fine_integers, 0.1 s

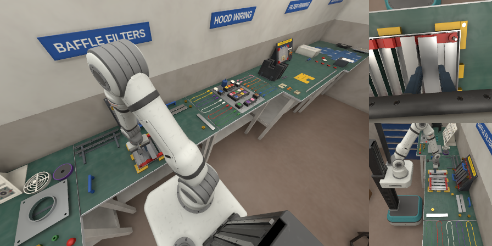R 425 122 73, 0 -1 -100, 0 100 -1, 29. Base. Camera -13 107 769, 53 -36 -77, -56 -83 0
42472,12230,7257,56,-31374,104,2947,0,0,0

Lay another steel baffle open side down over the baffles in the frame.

42480,12233,6437,51,-31381,100,2350,2,0,0
